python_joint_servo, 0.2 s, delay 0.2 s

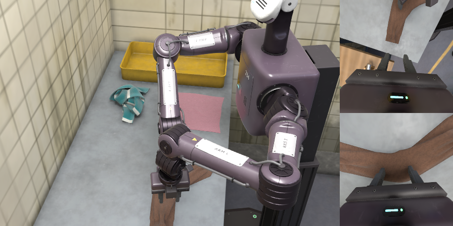R joints 91 -3 -124 90 -56 1 48, 384 45 20, -1 0 -100, 72 70 -1, 65. L joints 113 70 -113 118 -78 13 48, 415 274 214, 0 -18 -98, -100 0 0, 39. Torso joints 791. Base. Camera 508 1128 1266, -8 -77 -64, -99 11 0
right.servo_j([1.584, -0.049, -2.164, 1.571, -0.977, 0.015, 0.846])
right.gripper.move(0.065)
left.servo_j([1.979, 1.217, -1.964, 2.051, -1.365, 0.234, 0.831])
left.gripper.move(0.039)
torso.move(0.791)
base.move(0.000, 0.000, 0.000)

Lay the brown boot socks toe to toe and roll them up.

right.servo_j([1.580, -0.054, -2.167, 1.570, -0.976, 0.003, 0.850])
